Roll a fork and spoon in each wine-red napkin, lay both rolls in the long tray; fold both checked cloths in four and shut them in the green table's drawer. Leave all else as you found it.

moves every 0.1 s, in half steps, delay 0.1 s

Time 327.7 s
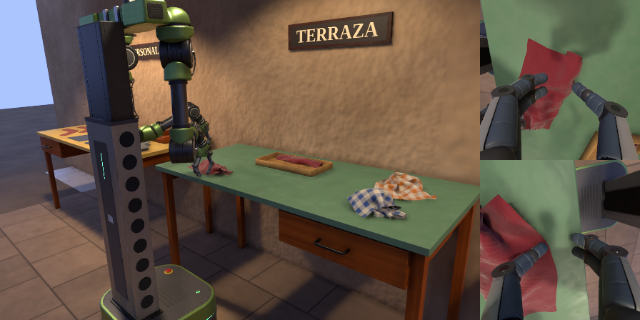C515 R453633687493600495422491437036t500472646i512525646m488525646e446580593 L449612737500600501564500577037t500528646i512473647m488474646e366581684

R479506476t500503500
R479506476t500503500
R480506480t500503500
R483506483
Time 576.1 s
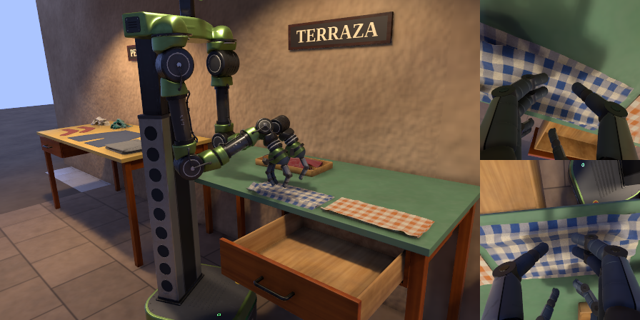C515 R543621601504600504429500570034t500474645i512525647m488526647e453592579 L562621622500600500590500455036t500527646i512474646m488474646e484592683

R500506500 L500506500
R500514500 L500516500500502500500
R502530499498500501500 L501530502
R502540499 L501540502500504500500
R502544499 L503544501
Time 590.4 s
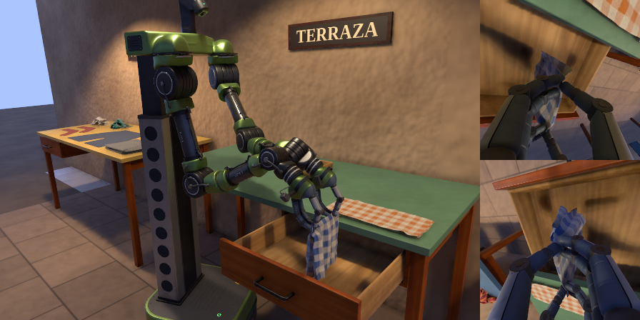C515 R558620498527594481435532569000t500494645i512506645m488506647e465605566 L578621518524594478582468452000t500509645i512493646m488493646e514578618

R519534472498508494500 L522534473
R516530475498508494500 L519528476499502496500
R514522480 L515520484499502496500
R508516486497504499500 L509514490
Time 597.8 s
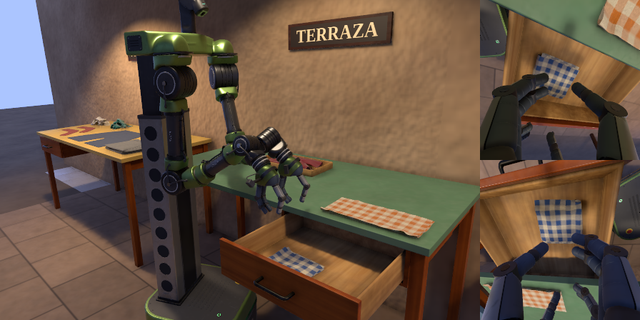C515 R530619529515598491432517572034t500474646i512525646m488525647e441607581 L552619551513599488587483453035t500527645i512475647m488475646e501597642

R499498503
hold
R500498504 L499498503
R500498504
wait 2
R508498510 L508498510
R519498516 L519498516
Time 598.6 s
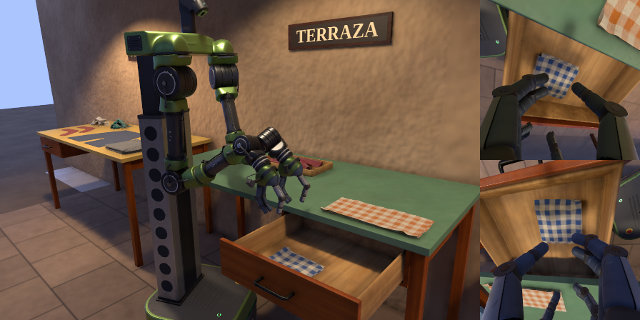C515 R530619529515598491432517572034t500474646i512525646m488525647e441607581 L552619551513599488587483453035t500527645i512475647m488475646e501597642

R536498529503498501500 L536498529501500502500
R553498540503498503500 L552500538503498503500
R573500552504498505500 L570500551504498505500
R587500562507498506500 L584500561505498507500
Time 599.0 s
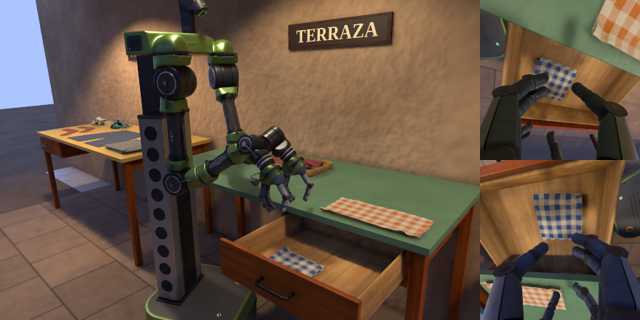C515 R535619532514599492432516571034t500474646i512525646m488525647e444607579 L557619555512599489587484453035t500527645i512475647m488475646e502598643

R596500569507498506500 L593500568505498507500
R599498572507498506500 L597500571507498506500
R602498573507498506500 L597500571507498506500
R599500572507498506500 L597498571507498506500
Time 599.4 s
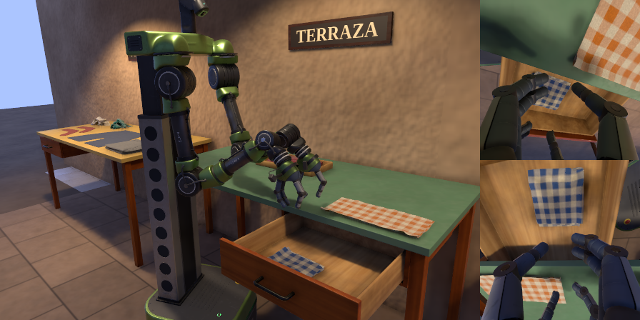C515 R549620542511599495431511571034t500474646i512525646m488525647e457607575 L571620565508599492588489454035t500527645i512475647m488475646e508597645

R599500572506498504500 L598498570507498506500
R599500572508498504500 L598500570507498506500
R599498572508500504500 L597500571507498506500
R598498570508500505500 L594500570505498507500
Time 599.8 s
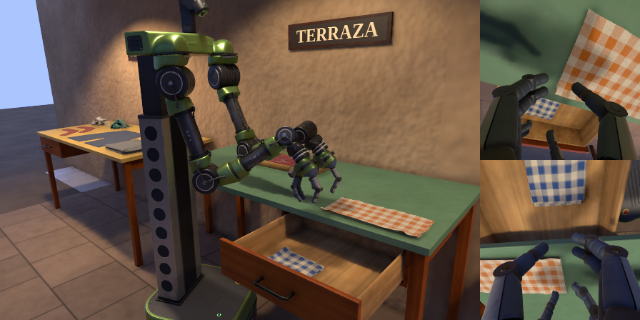C515 R566620554507600499430506571034t500474646i512525646m488525647e472604575 L587620576505600496589494455035t500527645i512475647m488475646e516596647

R589498563506498504500 L587500564504500505500
R578500554506498504500 L576500555504500505500
R556500543 L556498543
R539498530 L539498530503498501500
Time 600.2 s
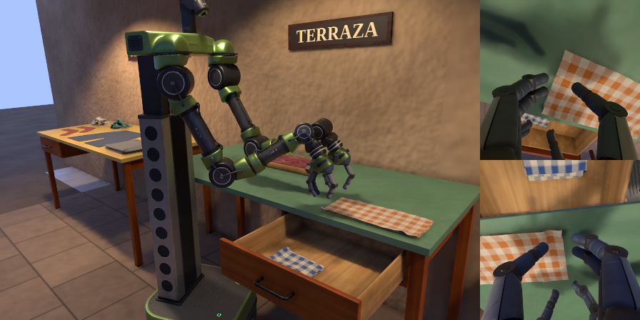C515 R581620564504600502429501571034t500474646i512525646m488525647e487599577 L602620586501600499589499455035t500527645i512475647m488475646e524593648

R521498518 L521498516
L509498507
hold
hold
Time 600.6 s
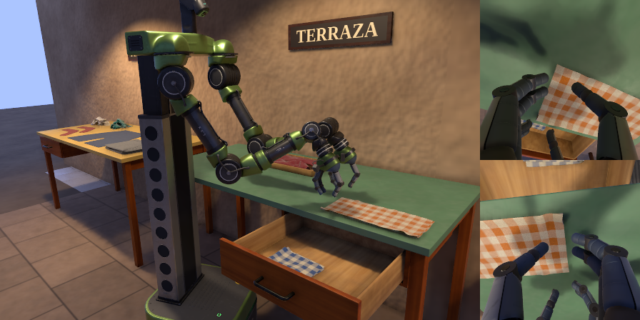C515 R586620568504600503429500570034t500474646i512525646m488525647e492596578 L607620590500600500590500456035t500527645i512475646m488475646e527592649

hold
hold
hold
R497500499 L497498499
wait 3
B501500500
B507497500
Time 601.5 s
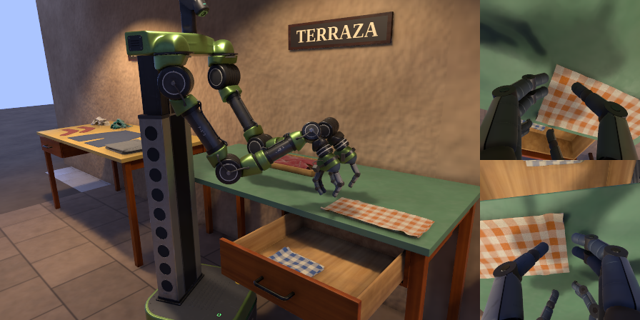C515 R587620568504600503429500570034t500474646i512525646m488525647e491596578 L607620590500600500590500456035t500527645i512475647m488475646e527592649

B517491500
B530484500
B541478501
B548475501
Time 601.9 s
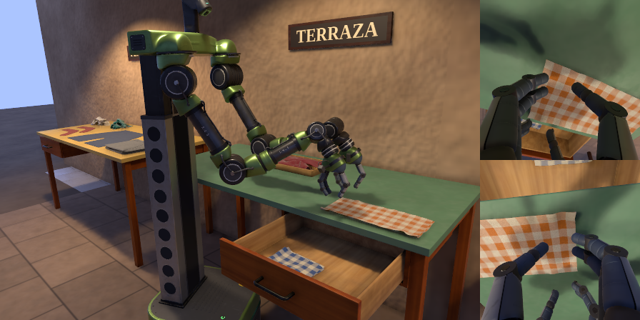C515 R592620562504600503429501570034t500474646i512525646m488525647e496596573 L613620584500600499590499456035t500527645i512475647m488475646e532591643

B550474500
B548475500
R493494505500500500500 B542478500
B532483501
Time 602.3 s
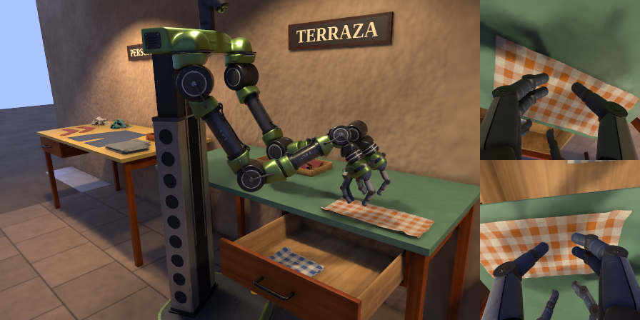C515 R609621544504600504429500570034t500474646i512525646m488525647e512596556 L629620566500600500590500456035t500527645i512475647m488475646e547591627

L493496505 B520490500
B508496500
hold
hold
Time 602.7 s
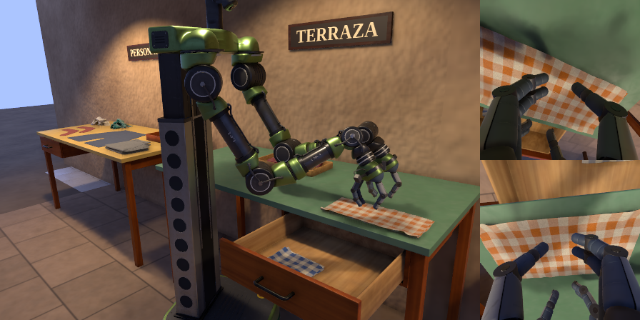C515 R614621538503600504429500570034t500474646i512525646m488525647e519596548 L635620560500600500590500456035t500527645i512475647m488475646e554592619

hold
hold
hold
hold
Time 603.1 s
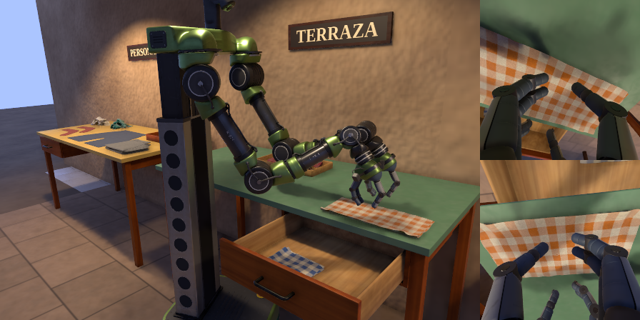C515 R613620539503600504429500570034t500474646i512525646m488525647e519596548 L634620561500600500590500456035t500527645i512475646m488475646e553592619

hold
hold
hold
hold
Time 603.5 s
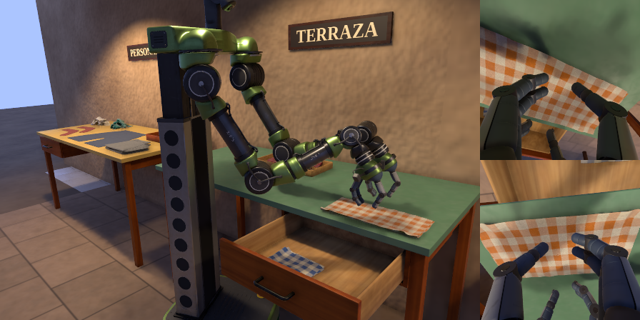C515 R614620539503600504429500570034t500474646i512525646m488525647e519596548 L634620560500600500590500456035t500527645i512475647m488475646e554592619

hold
hold
R497506499 L497506499
R499514498 L499516496500502500500
R499530496498500501500 L498530494500504500500
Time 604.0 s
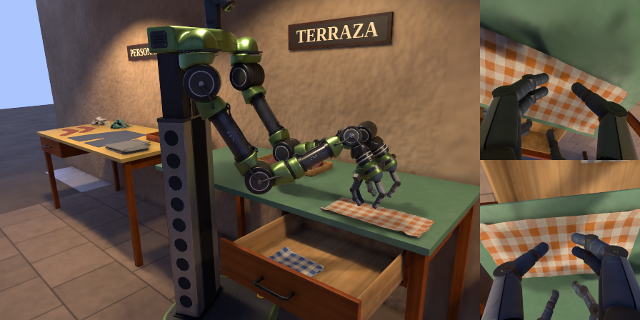C515 R614620539503600504429500570034t500474646i512525646m488525647e519596548 L634620560500600500590500456035t500527645i512475646m488475646e554592619

R500540494 L499540492500506500500
R500544494 L499546492500506500500
R502542493498500501500 L499544492500506500500
R501534496 L500536494
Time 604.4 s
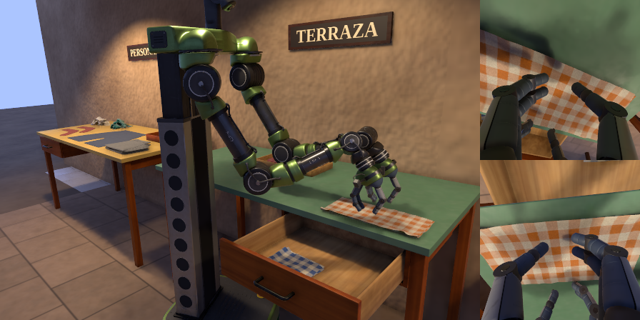C515 R614626538503600503429500570034t500474646i512525646m488525647e517597548 L634626559500600500589500454035t500527645i512475647m488475646e553592619

R499528496 L499528496500504500500
R499522498500500500500 L497522499
R498520501 L498518501
R498516501 L498514501500502500500
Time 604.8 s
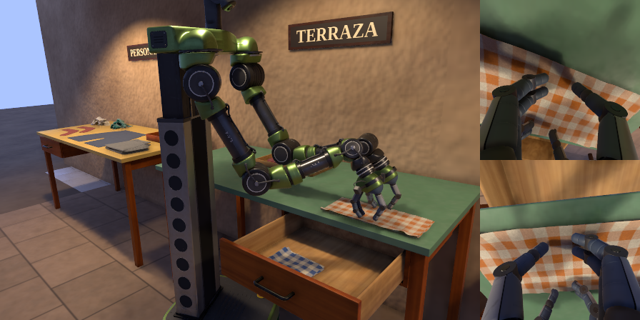C515 R614632537503600502429500570034t500474646i512525646m488525647e516598548 L634632558500600500587500452035t500527645i512475647m488475646e552592620

R498510501 L498512501
hold
R498504501
hold
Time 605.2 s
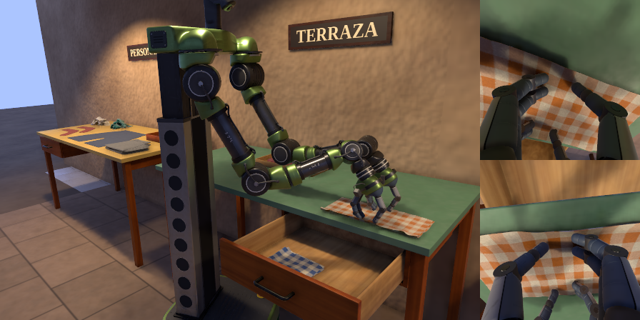C515 R614633537503600502429500570034t500474646i512525646m488525647e516598548 L634633558500600500587500451035t500527645i512475646m488475646e552592620

Lt500499500
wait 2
Rt500505500i500496501m500495500 Lt500496500i500504500m500504500
L498504501
Rt500505500i500496500m500495500 Lt500496500i500504500
Rt500505500i500495500m500495500 Lt500496500i500504500m500504500
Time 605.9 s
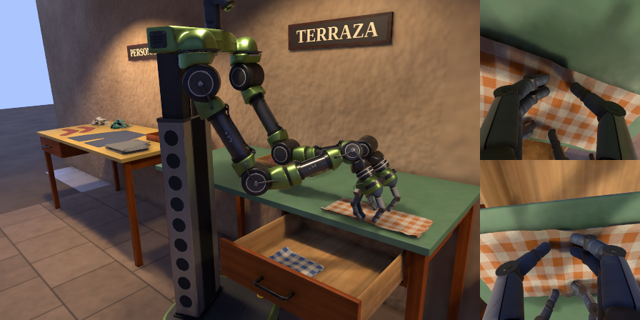C515 R614633537503600503429500570028t500478646i512523647m488522647e516598548 L634633558500600500587500451029t500524645i512477646m488478646e552592620

Rt500505500i500495500m500495500 Lt500496500i500504500m500504500
Rt500505500i500495500m500495500 L498504501500500500500t500496500i500504500m500504500
Rt500505500i500495500m500495500 Lt500496500i500504500m500504500
Rt500505500i500495500m500495500 Lt500496500i500504500m500504500
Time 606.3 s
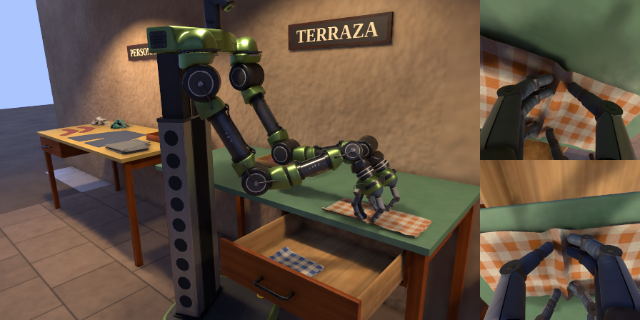C515 R614633537503600503429500570018t500483646i512519646m488517647e516598548 L634633558500600500587500451021t500520645i512481646m488482646e552592620

Rt500505500i500495500m500495500 Li500504501m500504501
Rt500505500i500495500m500495500 Lt500496501i500504501m500504501
Rt500505500i500495500m500495500 Li500504500m500505500
Rt500505500i500495500m500495500 Lt500496500i500505500m500506500
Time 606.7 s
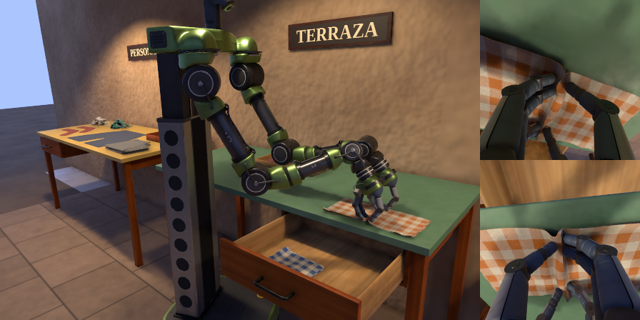C515 R614633537503600503429500570007t500488646i512513646m488511647e516598548 L634633558500600500587500451013t500516645i512485647m488486647e552593620

Rt500505500i500495500m500495500 Lt500495500i500505500m500506500
Rt500501500i500495500m500494500 Lt500495500i500505500m500506500
Ri500494499m500494499 Lt500495500i500505500m500506499
Ri500494499m500493499 Lt500495500i500505500m500507499
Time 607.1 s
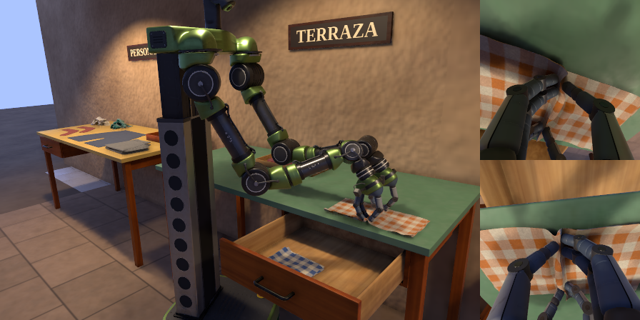C515 R614633537503600503429500570002t500489646i512510647m488507648e516598548 L634633558500600500587500451004t500511646i512490647m488491647e552592620

Ri500494499m500493499 Lt500499499i500506499m500507499
Ri500494500 Lt500500499i500507499m500507499
Ri500494499m500498498 Li500507499m500502499
Rt500510496i500494497m500492496 Li500507499
Rt500517492i500489494m500486493 Lt500495498i500504498m500506498
Rt500523488i500484492m500482491 Lt500488495i500509495m500512495
Rt500522489 Lt500481491i500514493m500517492
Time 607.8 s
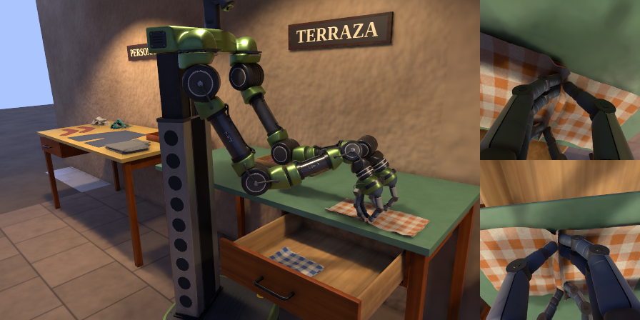C515 R614633537503600503429500570000t500489646i512507647m488505647e516598548 L634633558500600500587500451002t500513646i512494647m488493648e552592620

Lt500480490i500515492m500518491
hold
Lm500517492
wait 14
R497500499 L499500503
R497494499 L499492503
R497482499497500499500 L499482503499498498500
R497468499 L501468502
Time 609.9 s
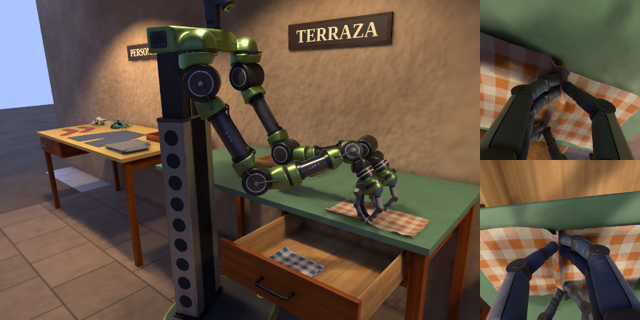C515 R614633537503600503429500570000t500489646i512507647m488505647e516598548 L634633558500600500587500451000t500512645i512495646m488495647e552593620

R496452501497500497500 L499452503497496497500
R494442502498500494500 L498440501496494495500
R496434501498500494500 L498432501496494495500
R496430499498500494500 L500428500496492495500
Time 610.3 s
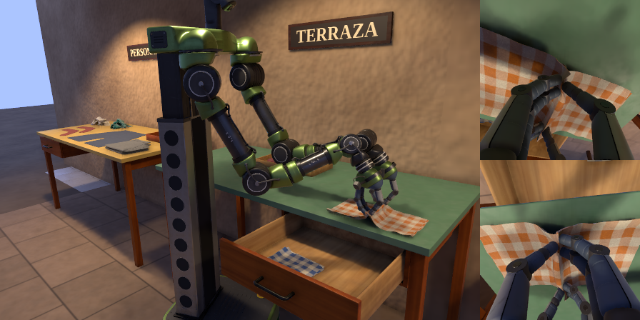C515 R614626537505600501429503570000t500489646i512507647m488505647e517597548 L634626558502600498588498453000t500512645i512495646m488495647e552593620

R497426499496500495500 L500424500493494494500
R497424499495500493500 L500424500493494494500
R499422496493500492500 L499422498493496494500
R498420494493500492500 L499418496493496494500
